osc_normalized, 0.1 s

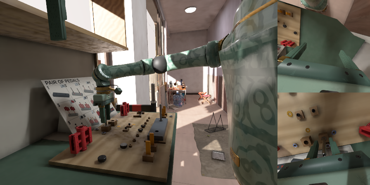R 619 -222 871, 0 0 -100, 3 100 0, 36. L 460 268 1141, 0 0 -100, 0 100 0, 110. Base. Camera 299 397 1078, 24 -96 -13, -97 -24 -5

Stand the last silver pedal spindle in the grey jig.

[0.003, 0.001, -0.003, 0.000, 0.000, -0.006, 1.00, 0.000, 0.000, 0.000, 0.000, 0.000, 0.000, -1.00, 0.000, 0.000, 0.000]
